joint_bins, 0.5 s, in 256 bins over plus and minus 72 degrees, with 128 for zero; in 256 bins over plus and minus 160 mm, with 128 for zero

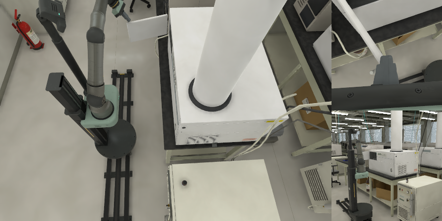R joints -70 31 20 63 135 -95 -79, 255 545 1182, 57 -15 -81, -25 -97 0, 0. Torso joints 486. Base. Camera 432 -654 2174, 4 43 -90, 100 -5 2

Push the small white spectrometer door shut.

123 147 124 106 125 131 121 0 128 128 128 128
